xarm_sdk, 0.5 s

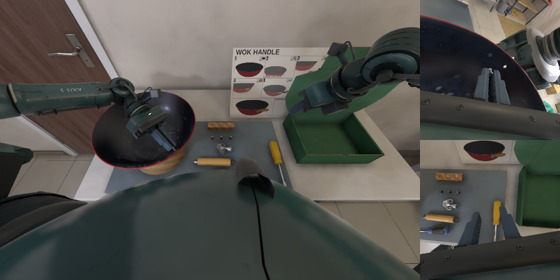R 469 -172 1056, 37 19 -91, 46 -89 0, 34. L 324 189 971, -40 -75 -53, -90 23 36, 7. Base. Head 12 55. Camera 100 15 1365, 56 12 -82, 21 -98 0
right.set_servo_cartesian([469.2, -172.0, 1055.5, 179.8, -24.8, 27.6])
right.set_gripper_position(260)
left.set_servo_cartesian([323.6, 188.7, 970.7, 145.6, -49.9, -76.5])
left.set_gripper_position(56)
base.move(0.0, 0.0, 0.0)
head.move(12.0, 55.1)

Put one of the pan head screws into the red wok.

left.set_servo_cartesian([321.4, 184.0, 967.6, 145.6, -49.9, -76.5])
left.set_gripper_position(0)
base.move(-0.2, 0.0, 0.0)
